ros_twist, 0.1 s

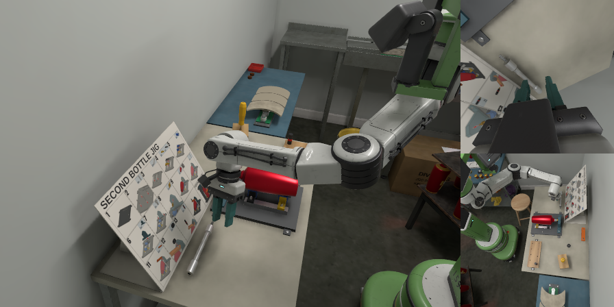R 806 286 99, -2 34 -94, -94 32 14, 34. Base. Camera 616 934 797, 22 -79 -57, -96 -29 4

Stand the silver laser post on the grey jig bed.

twist: {linear: {x: 0.086, y: 0.028, z: -0.031}, angular: {x: 0.25, y: -0.29, z: 0.56}}
gripper: {position: 0.034}
cmd_vel: {linear: {x: 0.000, y: 0.000}, angular: {z: 0.00}}
